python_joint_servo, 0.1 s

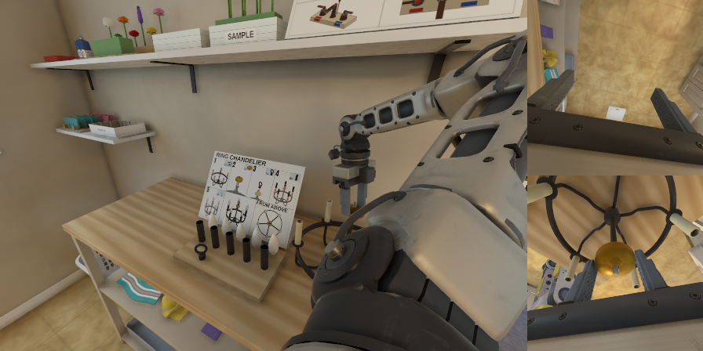R joints 37 135 -72 96 -57 76 -10, 95 -617 1082, -15 9 -98, -50 -87 0, 55. L joints 149 14 -119 75 -34 98 -130, 398 66 1327, 0 0 -100, 0 100 0, 110. Torso joints 478. Base. Head -62 24. Camera 83 -82 1386, 43 -81 -41, -88 -47 0
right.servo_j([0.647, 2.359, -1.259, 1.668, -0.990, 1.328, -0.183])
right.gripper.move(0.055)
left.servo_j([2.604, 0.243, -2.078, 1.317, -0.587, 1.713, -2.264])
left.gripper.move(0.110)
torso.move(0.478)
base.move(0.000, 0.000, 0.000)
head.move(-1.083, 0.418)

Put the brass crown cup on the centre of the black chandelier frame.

right.gripper.move(0.070)
